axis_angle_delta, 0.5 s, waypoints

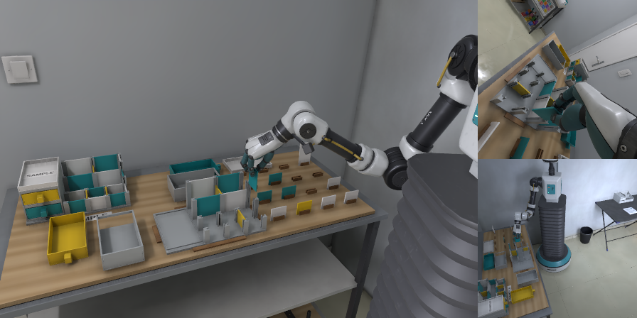R 498 -304 177, 17 -31 -94, 92 38 4, 0, tips 14 39 124, 23 53 125, 6 54 124, -10 43 56, -22 42 50. Base. Camera 535 656 692, 1 -90 -44, -100 -3 3

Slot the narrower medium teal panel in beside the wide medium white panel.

position: 0.0 0.0 -2.8; rotation: 0.27 0.96 0.07 0.1; thumb: 0.1 1.3 -0.4; index: -0.2 -0.8 -0.3; middle: 0.0 -0.5 -0.2; ring: 0.0 0.0 0.0; little: 0.0 0.0 0.0
base: 0.0 0.0 0.0
